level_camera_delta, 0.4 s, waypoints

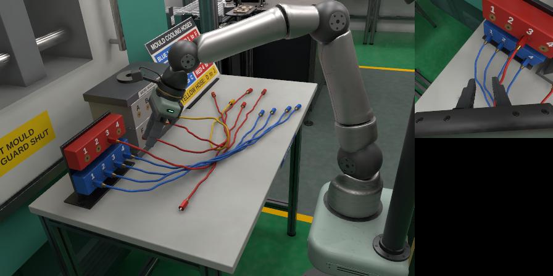R -184 487 816, -48 86 -14, -29 -1 96, 29. Base. Camera 664, -4 52 85, 100 8 0

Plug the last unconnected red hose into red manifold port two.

R553554470500444499500
